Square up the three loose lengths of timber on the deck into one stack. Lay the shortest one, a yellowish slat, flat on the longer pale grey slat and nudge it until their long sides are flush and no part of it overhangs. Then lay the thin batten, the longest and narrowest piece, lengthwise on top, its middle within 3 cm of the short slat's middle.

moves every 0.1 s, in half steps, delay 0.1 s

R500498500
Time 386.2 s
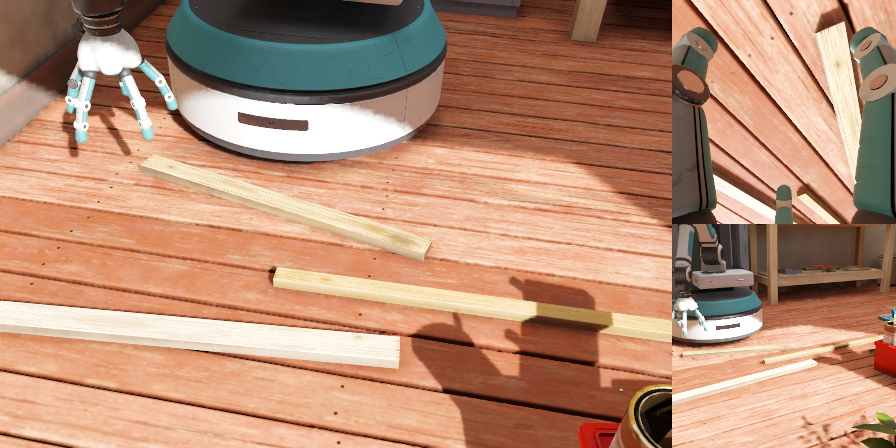C538 R411641510500600500598500481158t500410647i585472647m553573647r447573647l415472647e449492550

Ri502499499l498499499
Ri510497495l490497495
Ri519494489l481494489
Ri518494489l482494489
Ri516495489l484495489
Ri512496491l488496491
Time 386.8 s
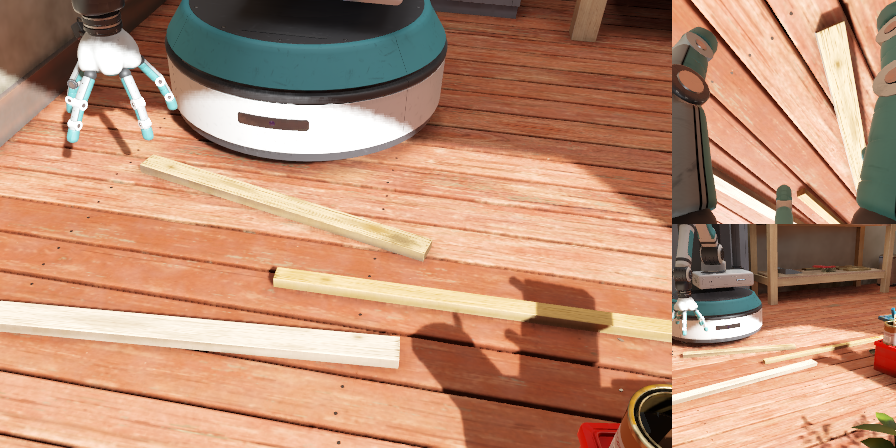C538 R411641510500600500598500481158t500410647i603466637m553573647r447573647l397466637e449493550

hold
hold
R502500500500502500500
R511504496500508500500t500504500m498497500r502497500
R523508492500518500500t500507500m496494500r504494500
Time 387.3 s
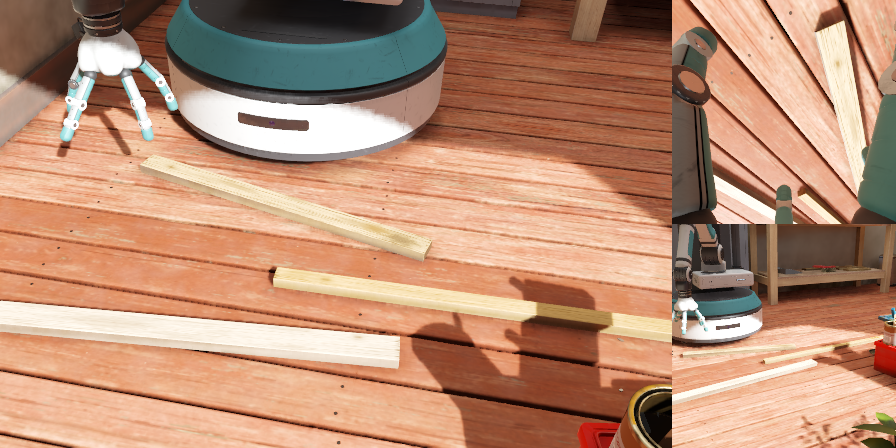C538 R412641510500600500598500479158t500410647i613463629m553573647r447573647l387463629e449493550

R532512488500526500500t500510500m494492500r506492500
R538514485500530500500t500510500m494492500r506492500
R541516482500530500500t500509500m494492500r506492500
R543516482498532500500t500507500m494492500r506492500
R544514484498532500500t500505500m494491500r506491500
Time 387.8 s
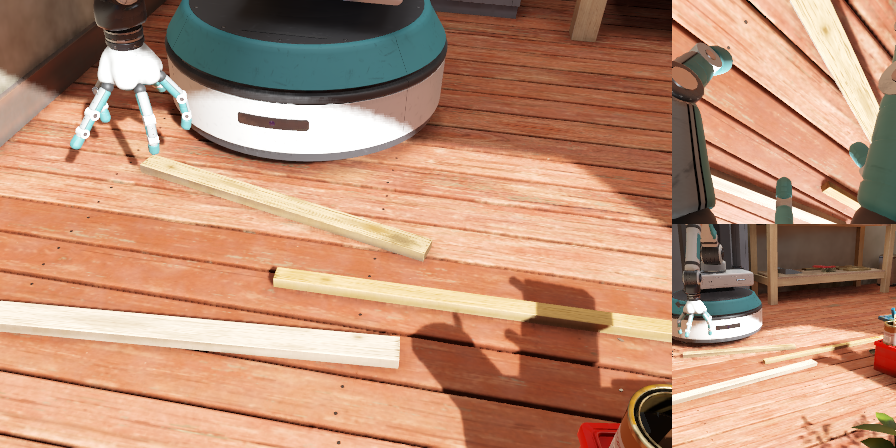C538 R422645505500600500589500455133t500425647i613463629m544560647r456560647l387463629e452494546

R542512484500532500500t500505500m494491500r506491500
R542512484500532500500t500506500m494491500r506491500
R544512486500532498500t500507500m493491500r507491500
R544512486500532498500t500508500m493491500r507491500
R544510486500532500500t500508500m493491500r507491500
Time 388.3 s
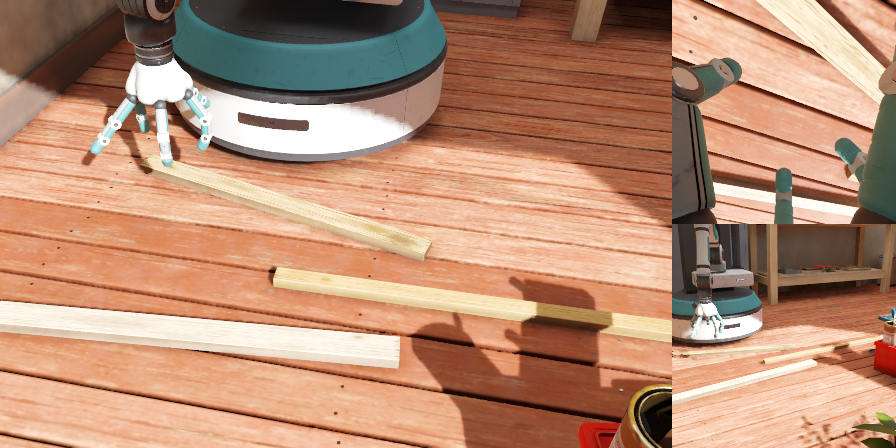C538 R434649501500600500570500429105t500435647i613463629m534547647r466547647l387463629e457495541

R546506487498532500500t500508500m493491500r507491500
R547504489498532500500t500508500m496495500r504495500
R547504489500532500500t500509500m497496500r503496500
R547504491500532498500t500510500m498496500r502496500
R548502493500532498500t500510500
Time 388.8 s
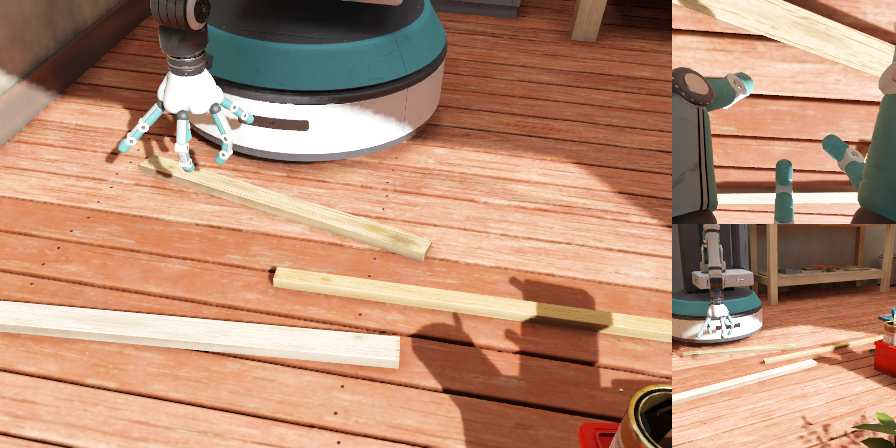C538 R447651498499600500545501411080t500448647i613463629m527537647r473537647l387463629e463496537

R548500493500534500500t500509498i499501501m494492498r506492498l501501501
R548500495500534500500t500501500i500501500m499499500r501499500l500501500
R547504500498532498500t500503499i500500499m499499499r501499499l500500499
R547508504498532498500t500500501i501499499m502503500r498503500l499499499
R546510506500532500500t500501500
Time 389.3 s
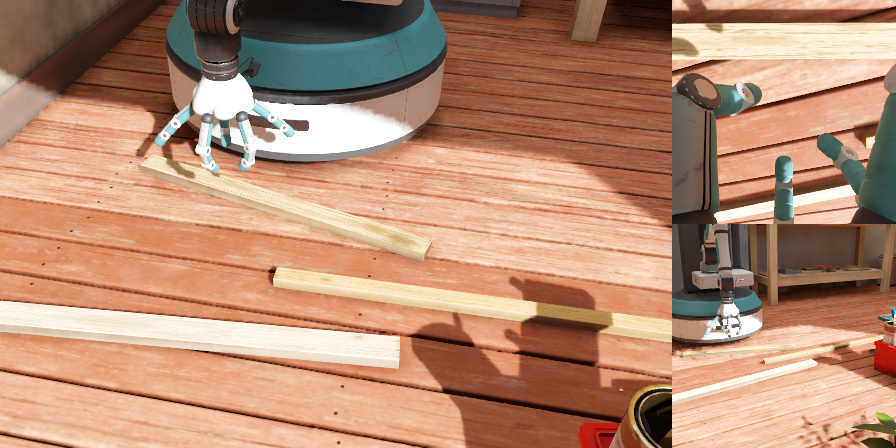C538 R460652497500600500515500401067t500457646i612464630m524533646r476533646l388464630e470495534

R545514510500532500500
R541518513500532498500
R539520515500532498500
R536524520500532500500
R532528519500532500500
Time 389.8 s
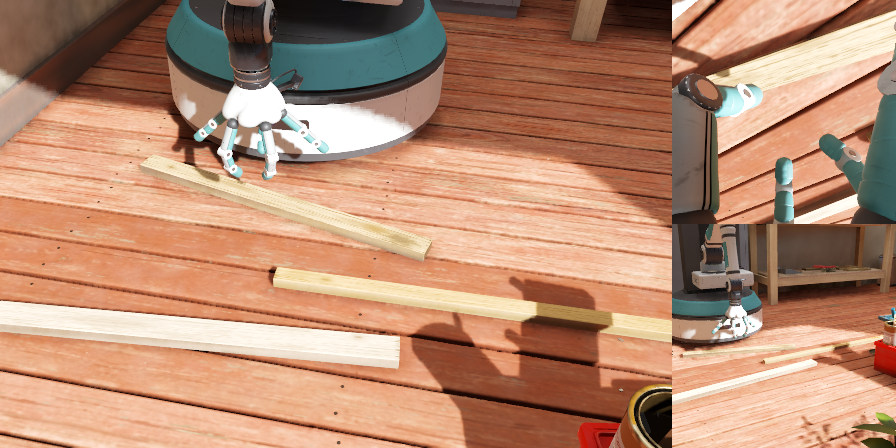C538 R472658500500600500483500401070t500457646i613463629m525535646r475535646l387463629e477497531

R530532517500532498500
R523534514500530498500
R514534508500524500500
R507534503500514500500
R502532502
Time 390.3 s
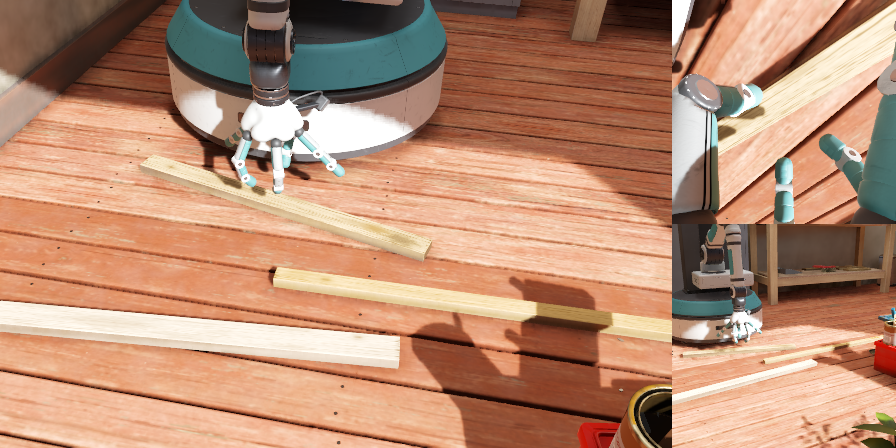C538 R478667503500600500458500409070t500457646i613463629m525535646r475535646l387463629e480504524

R500518502
hold
R500498500
hold
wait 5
R500516500t500501500
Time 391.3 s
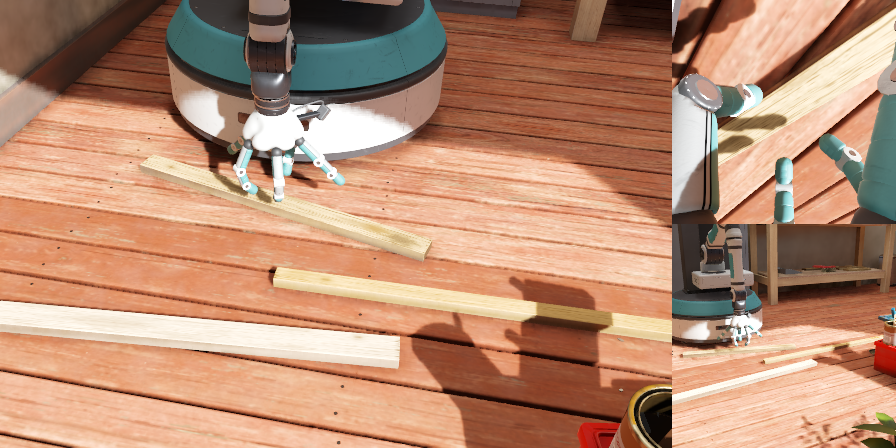C538 R478671503500600500457500410070t500457646i613463629m525535646r475535646l387463629e480508521

R500534500t500506498i498501502m497496499r503496499l502501502
R500540500t500501500i499500500m500499500r501499500l501500500
R500536500t500506499i498501502m497495499r504495499l502501502
R500528500t500499501i501500499m500500501r500500501l499500499
R500520500t500501501m498498501r501498501
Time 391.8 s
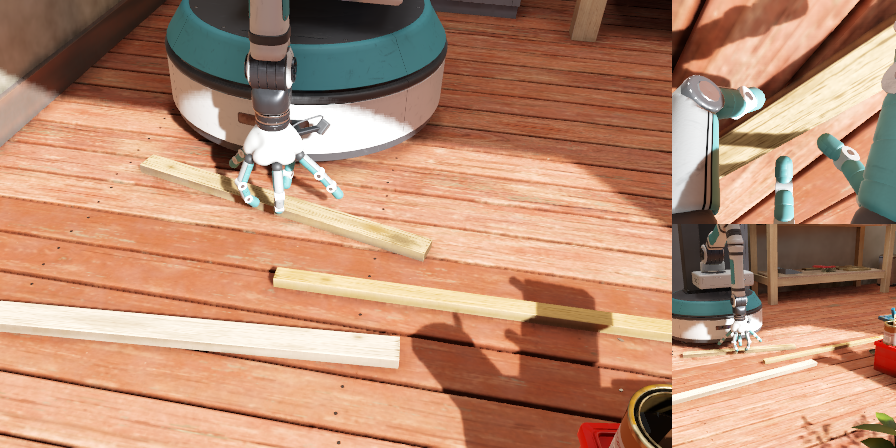C538 R478679503500600501457500410064t500461646i611464630m524532646r476532646l389464630e480515516

R500510500t500508498i499501501m495494499r504494499l501501501
Rt500500501i501500499m499500500r500499500l499500499
Rt500499500m500501500r500501500
Rt500499501m500500501r500500501
Rt500505500m497496500r503496500
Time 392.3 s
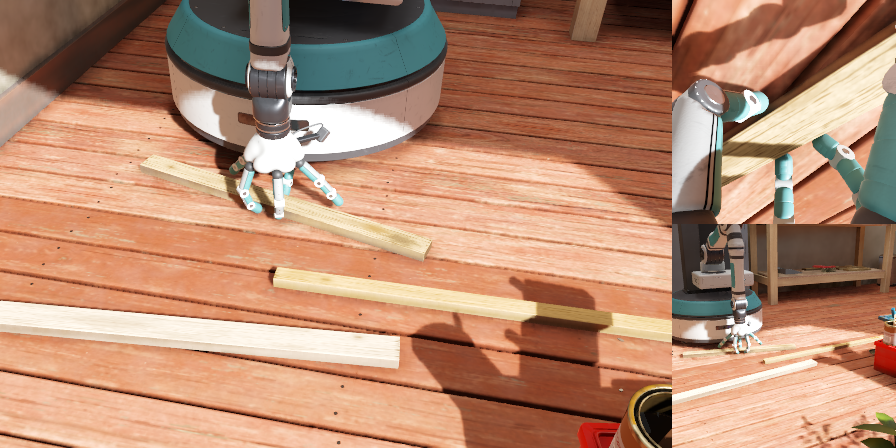C538 R478682503500600500457500410058t500463646i612464629m521530646r478530646l388464629e479518514

Rt500508500m495493500r505493500
Rt500510500m494491500r506491500
Rt500502499i499500501m499498499r501499499l501500501
Rt500511494i496501504m495492495r505493495l504501504
Rt500521488i494502505m490485490r510485490l506502505
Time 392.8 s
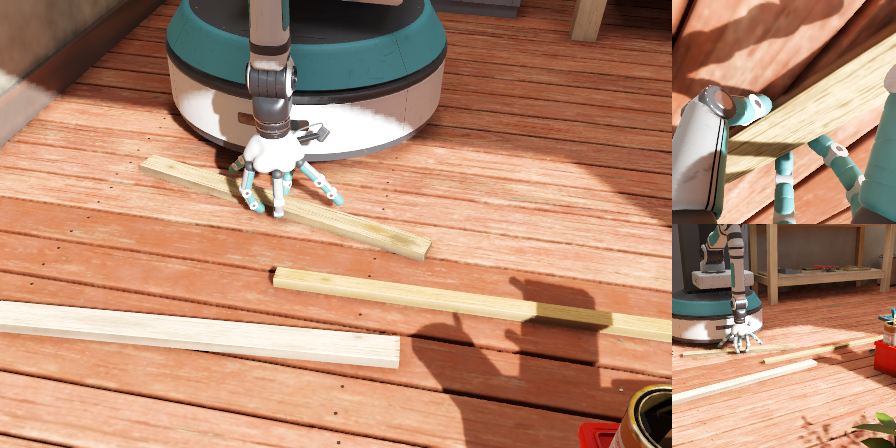C538 R478682503500600500457500410046t500469647i613464629m518525647r482525647l387464629e479518514

Rt500524486i494502505m488482489r512482489l506502505
R500494500t500523487i494502505m490483491r510483491l506502505
R500484500t500524487i494502505m491482491r509482491l506502505
R500470500i494502505r509481491l506502505
R500458500i494502504m492481491r508481491l506502504
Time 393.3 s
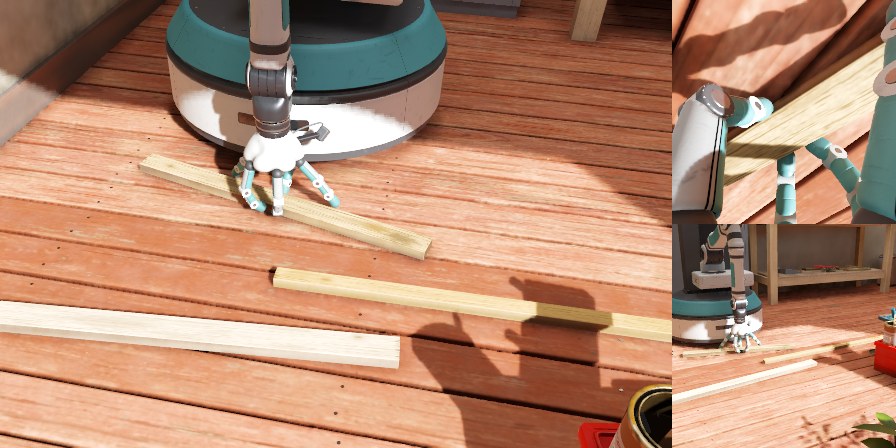C538 R478681503500600500457500410042t500471645i605466636m515525645r485525645l395466636e479517515

R500450500i494502504l506502504
R500452500
R500464502i495502503r507480491l505501503
R500480500
Rm493480491
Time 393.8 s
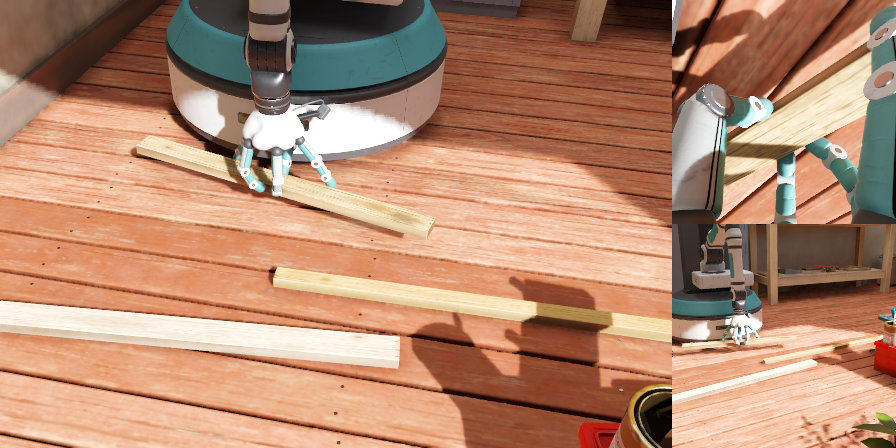C538 R478670503500600500457500410042t500471645i598468641m515525645r484525645l403468641e480507522

Ri497501502l502502501
hold
R498496498m494479491r507479491l502502501
R493496485l504502502
R486496468498496500500
R477498453500494500500i499501500m494479490r506479490l504503502
